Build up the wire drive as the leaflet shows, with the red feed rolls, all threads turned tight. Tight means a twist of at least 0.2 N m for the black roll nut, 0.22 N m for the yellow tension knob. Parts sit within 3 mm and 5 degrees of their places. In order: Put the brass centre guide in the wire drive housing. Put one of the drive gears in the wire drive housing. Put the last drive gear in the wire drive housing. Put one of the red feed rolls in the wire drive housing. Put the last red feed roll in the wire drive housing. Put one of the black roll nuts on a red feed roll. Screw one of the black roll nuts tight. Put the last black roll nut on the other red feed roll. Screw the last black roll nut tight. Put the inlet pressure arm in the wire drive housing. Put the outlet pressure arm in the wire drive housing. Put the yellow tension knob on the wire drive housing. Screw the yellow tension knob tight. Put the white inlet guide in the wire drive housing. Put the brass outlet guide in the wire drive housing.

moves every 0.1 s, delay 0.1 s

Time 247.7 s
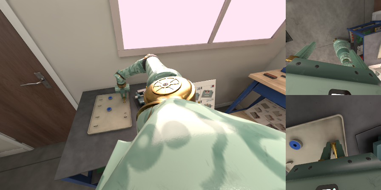C542 R461645401501600500598499518017e511552366 L377545177499600500527500596110e428508129 E426542

R500473500
R501458500
R503449500500501500500
R511445501500505500500
R521449503500509500500
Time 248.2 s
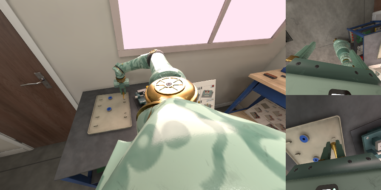C542 R461630401500600500598500517017e518547367 L377545177499600500527500596110e428508129 E426542

R533459505500513500500
R542470506499517499500
R546481506499519499500
R547488506500520499500e537499490
R548494506500520500500e536502489
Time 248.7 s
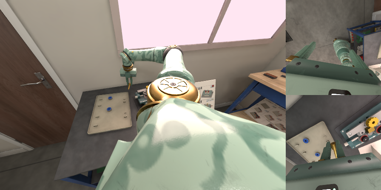C542 R478611403500600500600500492017e537542364 L377545177499600500527500596110e428508129 E426542

R548498506499520500500e532502487
R548500506499519500500e529501487
R547500506500519499500e527501486
R546500506500519500500
R547500506500520500500
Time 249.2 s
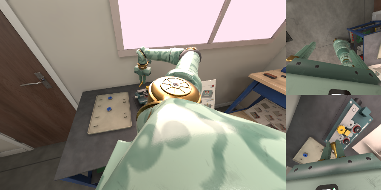C542 R503610407500600500591500458017e554543357 L377545177499600500527500596110e428508129 E426542

R548500507500520500500
R547501507500519499500e519502486
R547501507500519499500e518504485
R547502506500519500500
R547503506500519500500
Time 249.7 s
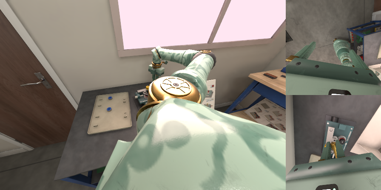C542 R528610410500600500570500428017e565543350 L377545177499600500527500596110e428508129 E426542

R547505506500519500500
R547509506500519500500e509506491
R543514506500518500500e506511493
R530519504500513499500e502514497
R516521502501507499500e499511501
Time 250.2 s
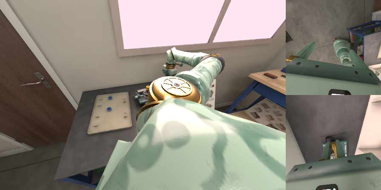C542 R552614413499600499541499409017e571546345 L377545177499600500527500596110e428508129 E426542

R506514501e500507500
hold
hold
R500499500
R500500500
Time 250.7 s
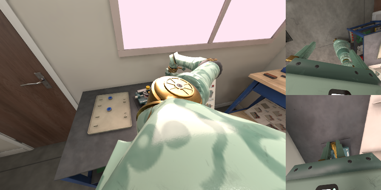C542 R556621414500600500536500407017e571549345 L377545177499600500527500596110e428508129 E426542

R502505502499500501500
R505511503
R505517503500500501500
R505520502
R504519502
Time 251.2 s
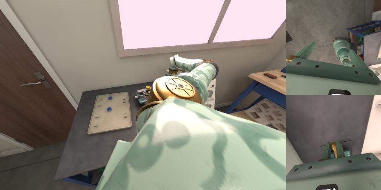C542 R558626415499600499536500407017e569551346 L377545177499600500527500596110e428508129 E426542

R501515501
R498509499
R497504498
R494501497
R491500496
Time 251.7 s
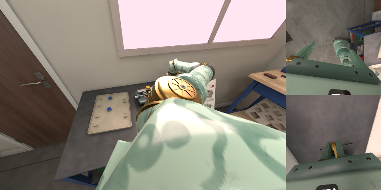C542 R558632415499600499536500407017e567555347 L377545177499600500527500596110e428508129 E426542

R487499495
R484499493e503502497
R482499492e503502497
R482499492e502502498
R483499493499500501500
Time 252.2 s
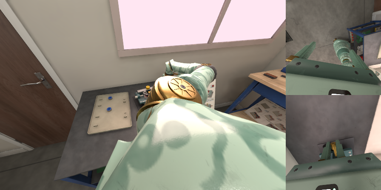C542 R550632411500600500536500407017e569555346 L377545177499600500527500596110e428508129 E426542

R484499494
R487500495
R490499496
hold
R497499499
